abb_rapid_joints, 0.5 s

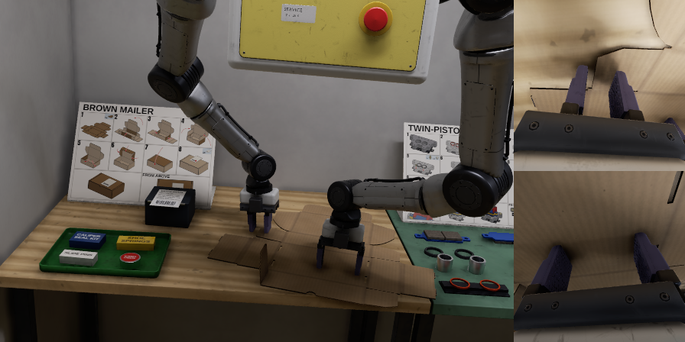R joints 8 14 -56 79 22 -77 55, 285 -69 17, -13 1 -99, -10 -99 0, 80. L joints 49 22 -110 65 65 -42 53, 430 146 26, -1 -9 -100, -10 -99 9, 30. Torso joints 661. Base. Camera -938 -27 664, 93 13 -33, 16 -99 6
T_ROB_R: MoveAbsJ [8.5,13.9,-56.0,78.6,22.0,-76.5,55.3], vmax, fine, tool0;
T_ROB_R: g_MoveTo 79.5;
T_ROB_L: MoveAbsJ [49.0,21.9,-109.7,65.2,65.2,-42.1,53.2], vmax, fine, tool0;
T_ROB_L: g_MoveTo 29.9;
Set_torso [660.9];
Set_base [0.0,0.0,0.0];

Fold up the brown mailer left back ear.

T_ROB_R: MoveAbsJ [8.5,13.6,-56.0,76.7,22.7,-75.5,54.3], vmax, fine, tool0;
T_ROB_R: g_MoveTo 80.0;
T_ROB_L: MoveAbsJ [47.1,18.9,-109.0,60.7,65.5,-41.3,52.1], vmax, fine, tool0;
Set_torso [659.8];
Set_base [0.0,-0.1,0.0];
